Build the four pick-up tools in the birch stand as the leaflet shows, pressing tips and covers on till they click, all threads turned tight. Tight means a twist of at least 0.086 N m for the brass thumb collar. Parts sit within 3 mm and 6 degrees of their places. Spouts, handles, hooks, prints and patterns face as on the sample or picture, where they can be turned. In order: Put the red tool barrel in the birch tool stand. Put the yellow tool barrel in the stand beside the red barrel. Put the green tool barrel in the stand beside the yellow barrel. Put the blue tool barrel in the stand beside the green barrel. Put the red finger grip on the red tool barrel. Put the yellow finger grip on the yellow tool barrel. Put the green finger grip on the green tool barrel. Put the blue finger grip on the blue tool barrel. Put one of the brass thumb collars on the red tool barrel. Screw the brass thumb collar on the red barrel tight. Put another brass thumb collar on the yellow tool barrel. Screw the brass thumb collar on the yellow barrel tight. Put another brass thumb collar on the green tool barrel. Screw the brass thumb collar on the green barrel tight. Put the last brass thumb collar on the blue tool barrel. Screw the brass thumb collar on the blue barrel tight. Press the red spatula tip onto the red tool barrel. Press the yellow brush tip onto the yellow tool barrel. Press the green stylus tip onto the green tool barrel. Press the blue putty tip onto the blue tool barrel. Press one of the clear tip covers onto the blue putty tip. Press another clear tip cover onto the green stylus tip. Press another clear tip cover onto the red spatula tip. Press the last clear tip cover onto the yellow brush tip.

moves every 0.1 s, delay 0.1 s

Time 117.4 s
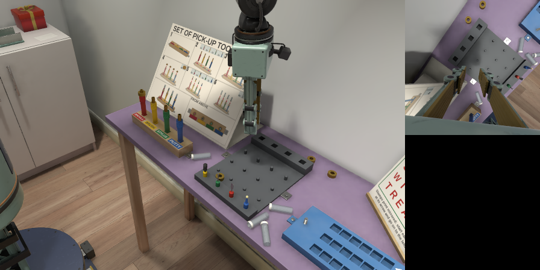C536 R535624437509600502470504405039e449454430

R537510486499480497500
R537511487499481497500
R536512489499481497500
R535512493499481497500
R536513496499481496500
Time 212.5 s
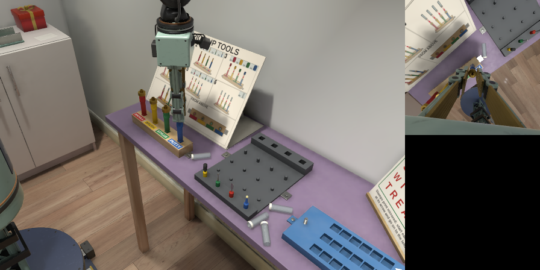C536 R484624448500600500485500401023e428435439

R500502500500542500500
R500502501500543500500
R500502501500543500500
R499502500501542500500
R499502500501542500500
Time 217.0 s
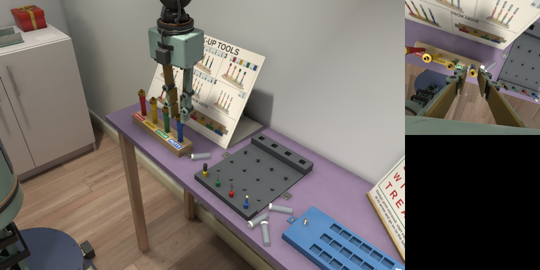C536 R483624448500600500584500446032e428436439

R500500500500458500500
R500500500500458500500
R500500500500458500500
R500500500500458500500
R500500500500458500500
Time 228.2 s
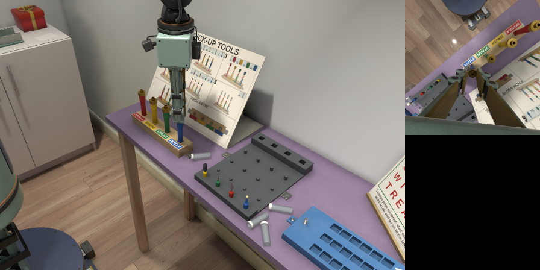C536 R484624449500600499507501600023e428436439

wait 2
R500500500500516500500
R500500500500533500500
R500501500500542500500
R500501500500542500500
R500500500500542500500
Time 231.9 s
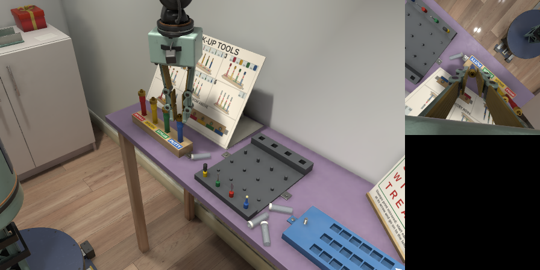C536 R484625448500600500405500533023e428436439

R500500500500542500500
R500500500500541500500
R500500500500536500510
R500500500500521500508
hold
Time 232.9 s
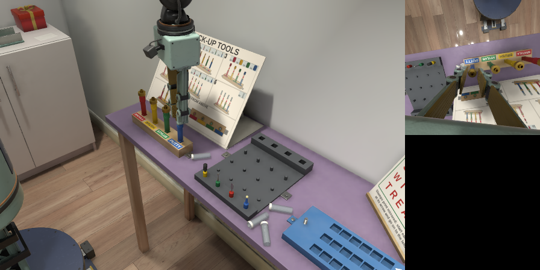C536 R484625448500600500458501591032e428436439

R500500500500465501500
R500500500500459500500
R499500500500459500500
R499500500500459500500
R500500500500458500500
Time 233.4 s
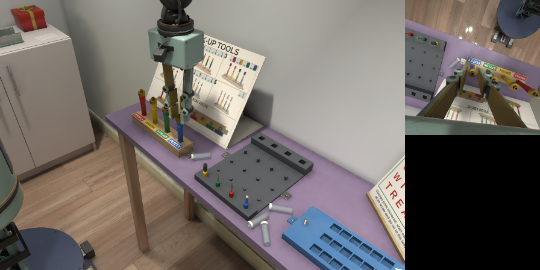C536 R483625448500600500416500554032e428436439

R500500500500458500500
R500500500500459500500
R501500500500459500500
R500500500500459500500
R500500500500459500500
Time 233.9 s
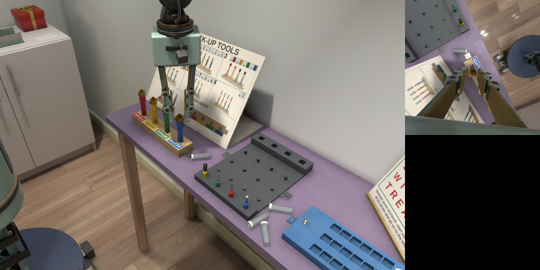C536 R483625448500600500402500482032e428436439

R500500500500459500500
R500500500500458500500
R500500500500458500500
R500500500500459500500
R500500500500459500500
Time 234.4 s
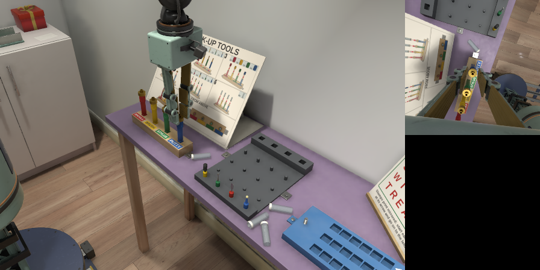C536 R483625448500600500441500419032e428436439

R500500500500459500500
R500500500500459500500
R500500500500459500500
R500500500500458500500
R500500500500458500500
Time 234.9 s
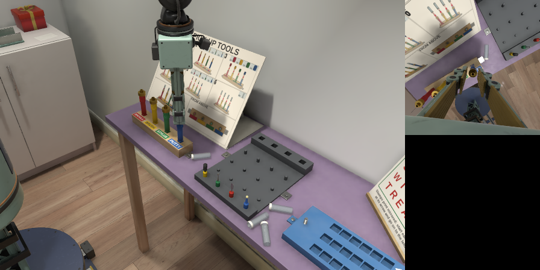C536 R483625448500600501512501401032e428436439

R500500500499459500500
R500500500499463500500
R500500500500477500500
hold
R500500500
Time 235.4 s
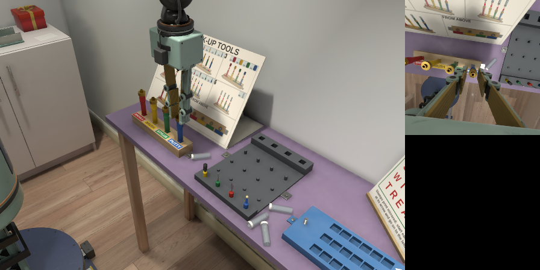C536 R483625448500600500570500429032e429436439

R500500501500500500469
hold
R500500500
hold
hold
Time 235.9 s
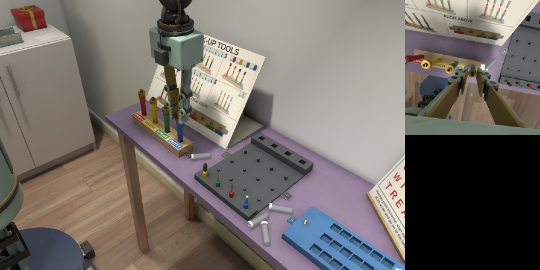C536 R483625449500600500571500429025e429436439

hold
hold
hold
R500500500500517500500
R500500500500534500500
R500500500500542500500
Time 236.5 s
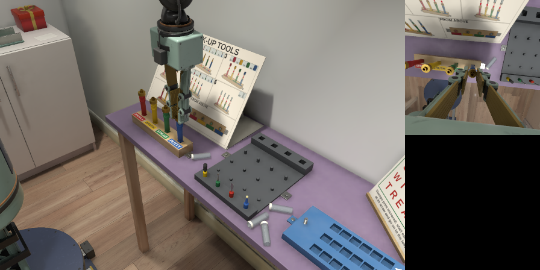C536 R483625449500600501559500419024e429436439

R500500500500542500500
R500500500500542500500
R500500500500542501500
R500500500500542501500
R500500500500542501500
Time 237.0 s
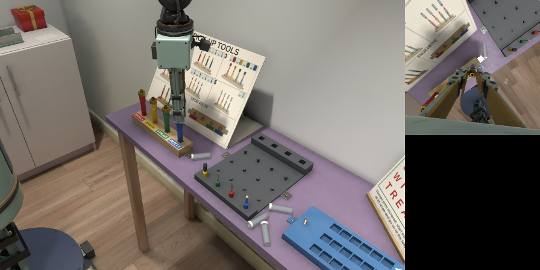C536 R483625448500600500486500401024e428436439

R500500500500542500500
R500500500500541500500
R500500500500541500500
R500500500500542500500
R499500500500542500500
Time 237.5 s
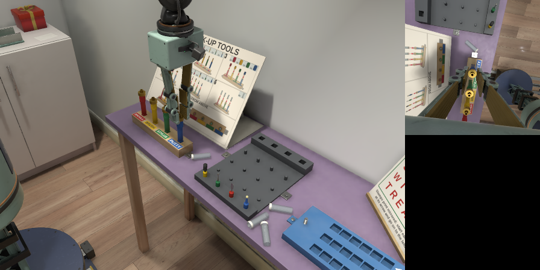C536 R484625448501600500422501438024e428436439

R500500500500543500500
R500500500500542500500
R500500500500542500500
R500500500500543500500
R500500500500543500500
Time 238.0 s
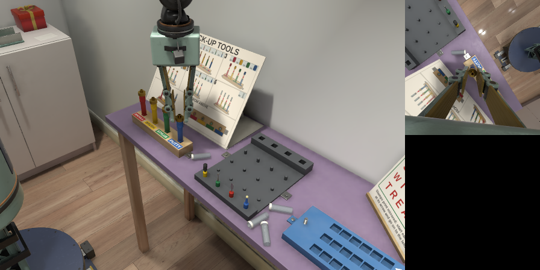C536 R484625449500600500400500508024e429436439

R500500500500542500500
R499500500500540500500
R499500500500526500500
R499500500500510500500
hold
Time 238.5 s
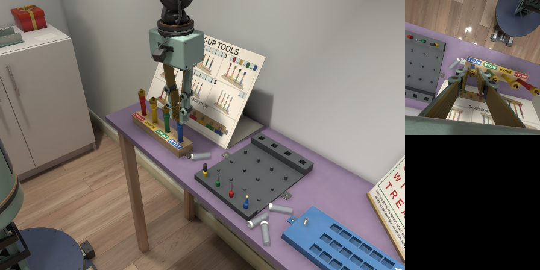C536 R484625448500600500423500564024e429436439

hold
R500500500500494500500
R500500500500490500500
R500500500500492500500
R500500500500497500513
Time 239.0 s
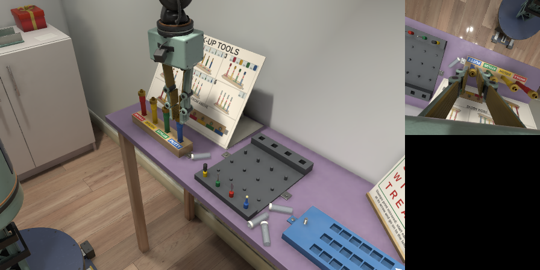C536 R483625448500600499418501557023e429436439

hold
hold
hold
R500498500
R500491500
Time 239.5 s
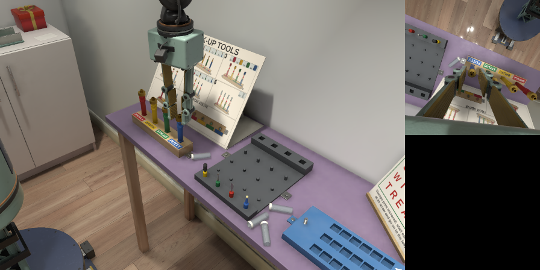C536 R483625448500600499417501556037e428436439

R501483498500499500500
R505479491500495500500
R511481483500491501490
R519491472500486501500
R524503464500482501500
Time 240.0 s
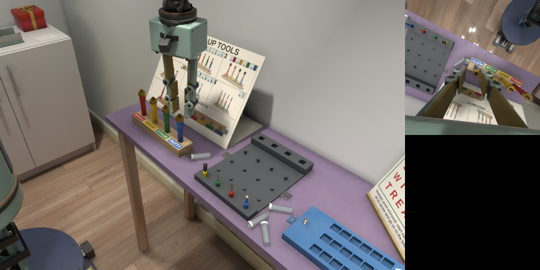C536 R486617445501600500414501551037e424432436

R527512459500481500500
R528514459500480499500
R527515459499480499500
R527516459499480499500
R527516459499480498500
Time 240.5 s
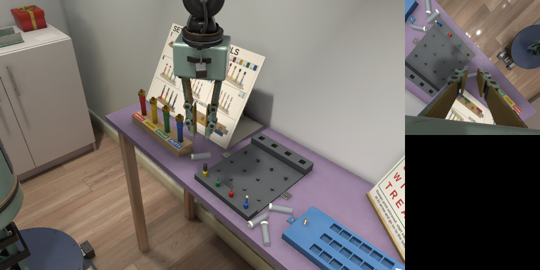C536 R500622423499600501401499515027e434439423

R527515459499480498500
R527515459498480498500
R526516461498481498500
R523516465499483498500
R519516472499486499500
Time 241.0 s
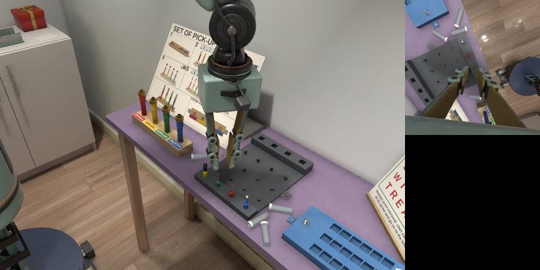C536 R514630402499600501402499479027e444449410

R513513481498491499500
R507511490498495498500
R502506496
hold
hold
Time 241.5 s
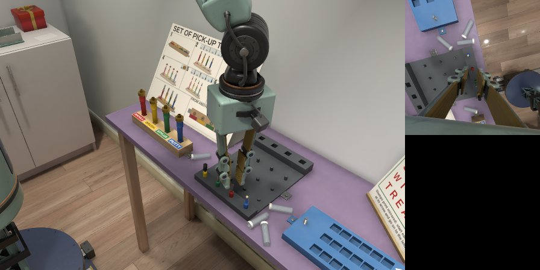C536 R519636395500600501406500467027e450456404

R500500501
hold
hold
R500508500
R500517500
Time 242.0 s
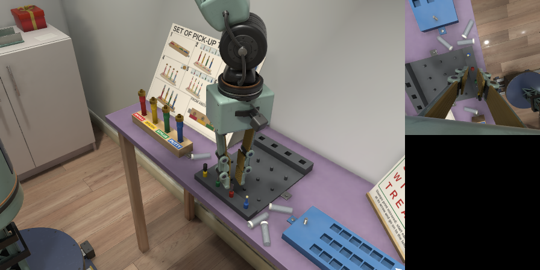C536 R519636395501600500406501467027e450456405

R501525500
R501524500500500500500
R500519500
R500513500
R500506500
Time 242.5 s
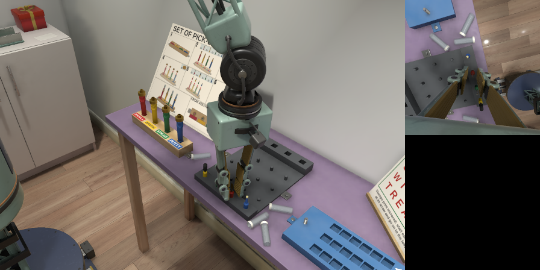C536 R519647395500600500406500467027e456462404

hold
hold
R499500500500500500474
hold
hold
hold
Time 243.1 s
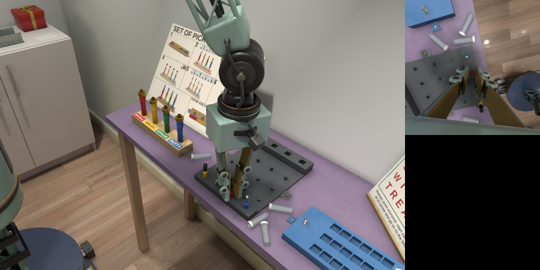C536 R519648395500600500406500467022e456463404

hold
hold
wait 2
R500492500
R499482502
R495468507
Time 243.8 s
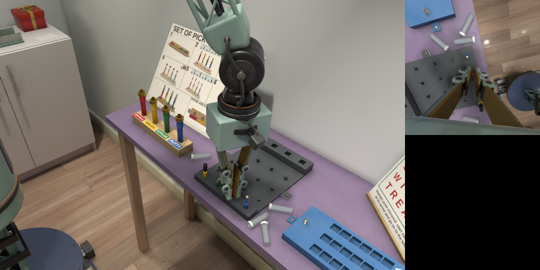C536 R519646395500600500406500467011e456463404

R490459514
R482458524
R475463533
R471472539
R469476541
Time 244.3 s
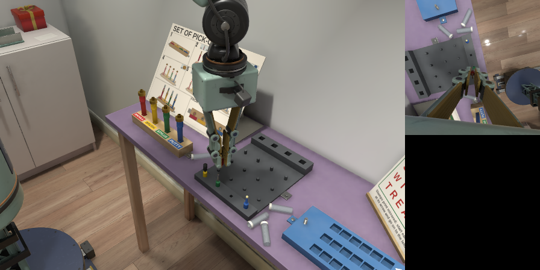C536 R510627406502600499406502467011e442447411

R468481542
R467484543
R467486544
R467488545
R466490545
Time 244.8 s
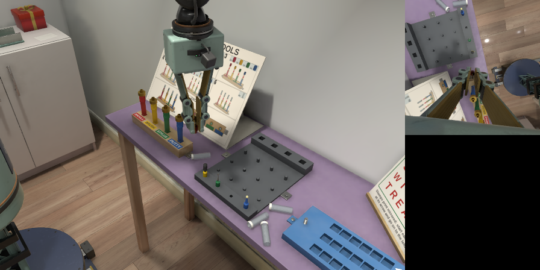C536 R494617428502600499406501467011e429435425

R466492545
R465494545
R466495546
R466496546
R466497546
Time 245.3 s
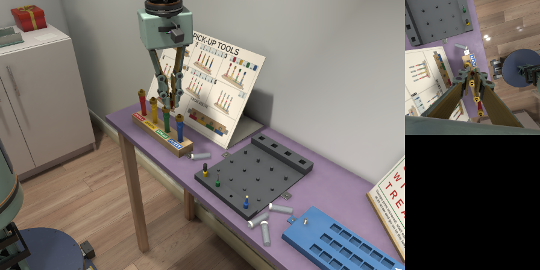C536 R476613451502600499406501467011e417428439

R465499546
R465500546
R466501544
R469502541
R474504535
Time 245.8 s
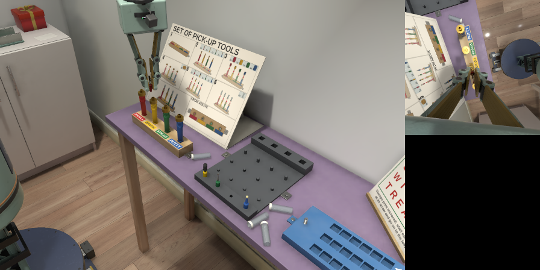C536 R459613474502600498406501467011e407424453

R480506527
R486508518
R492509511
R497506505
hold
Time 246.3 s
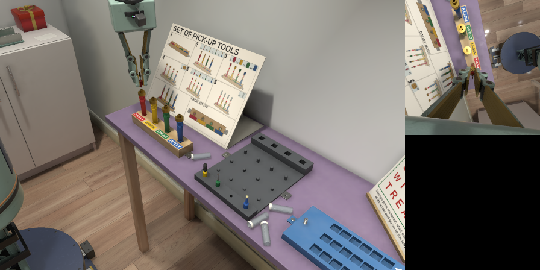C536 R451616485501600499406500467011e404425461

hold
R500504500
R499507500499500499500
R500508501
R500506500
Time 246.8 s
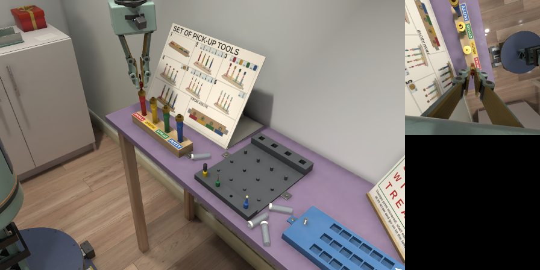C536 R451618485501600499406500467011e406426462

R500506500
R500507500
R500509500
R500510500
R500509500
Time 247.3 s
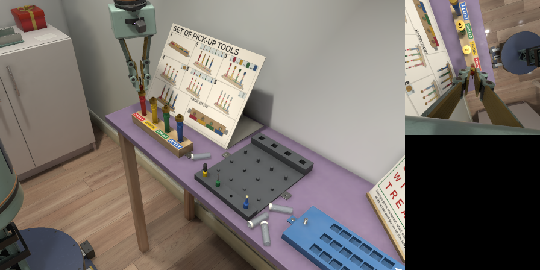C536 R451620485501600499406501467011e408428463

R500509500
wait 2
R500505500
R500502500
R500499500
R500496500
hold
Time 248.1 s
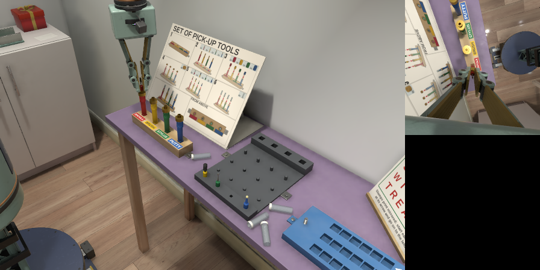C536 R451621485501600499406501467011e408428463

hold
hold
hold
R500499500
hold
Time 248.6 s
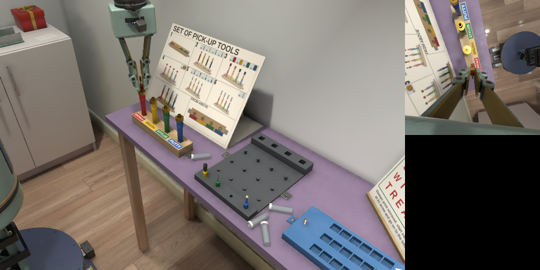C536 R451620485501600499406501467011e407427463

R500500500
R500502500
R500504500500500500512
hold
hold
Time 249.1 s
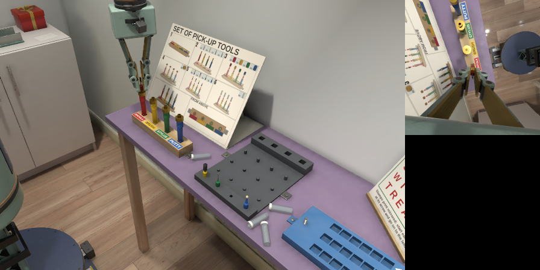C536 R451621485501600499406501467011e408428463

hold
hold
hold
R500499500
R500491500
R500481500
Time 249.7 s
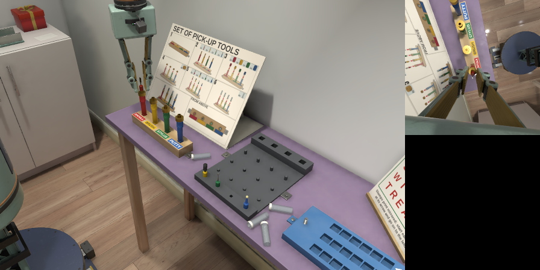C536 R451620485501600499406501467023e408428463

R501470499
R504466495500500500503
R512472482
R521484469
R530499459500500501500
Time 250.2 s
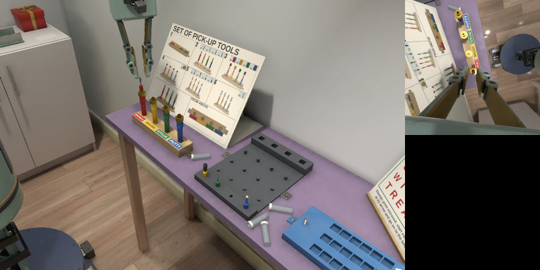C536 R454606481502600500406502467026e398420456

R533507455
R535513453
R534515452
R534515452499500499500
R533516452
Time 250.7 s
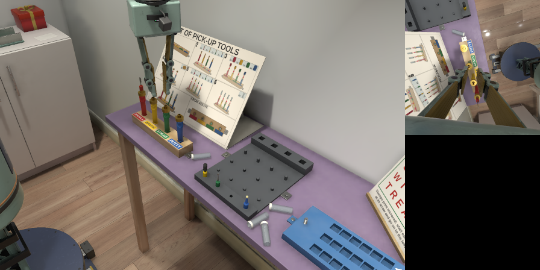C536 R471610457500600501406500467026e410424443

R534517453
R533519454
R534519453
R533521453
R532524455
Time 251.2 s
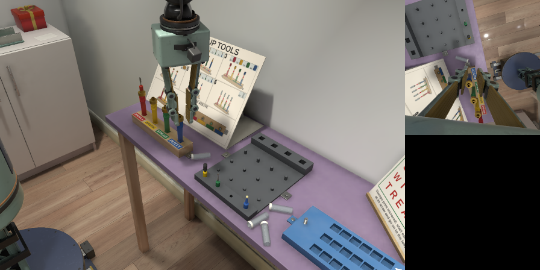C536 R488619433499600502406500467026e425433429

R530527457498501499500
R526529464
R520529472
R512524483
R506517490
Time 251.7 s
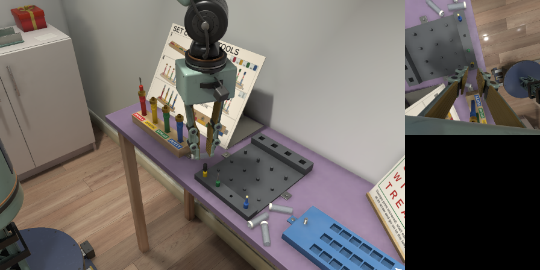C536 R501632415499600502405499467026e441445417

R502509496
hold
hold
hold
R500509500
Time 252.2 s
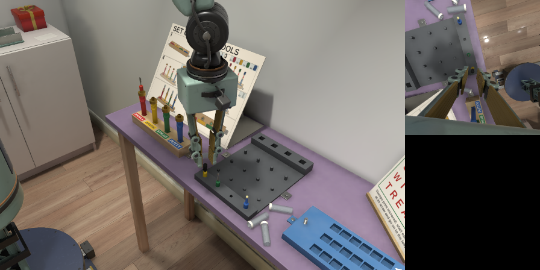C536 R502636413500600500405500467026e444448416

R500518501
R500525500
R500523500
R500519500
R500513500
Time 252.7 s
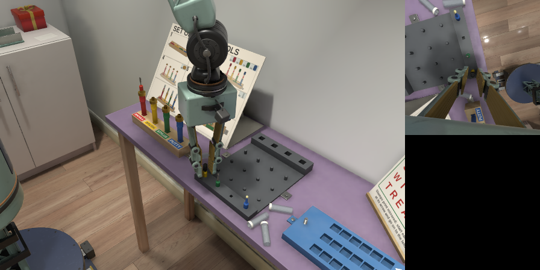C536 R502645414500600500405500467026e450454416

R499506500
hold
hold
R500500500500499500474
hold
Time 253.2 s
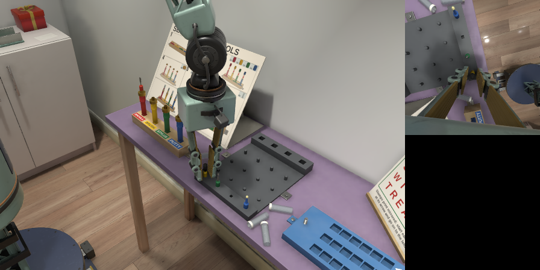C536 R502648414500600500405500467026e452456416

hold
hold
hold
hold
hold
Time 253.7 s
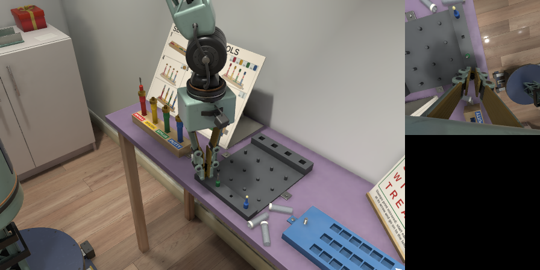C536 R502648414500600500406500467011e452456416

hold
R500493500
R500483501
R497468505
R494458510
R487454519
R482458527
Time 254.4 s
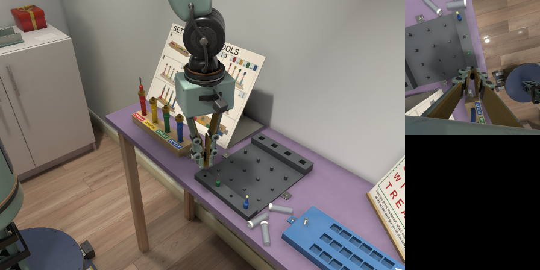C536 R501636416501600500406501467011e444448418

R476466534
R474471538
R472477541
R471480544501500502500
R470485545
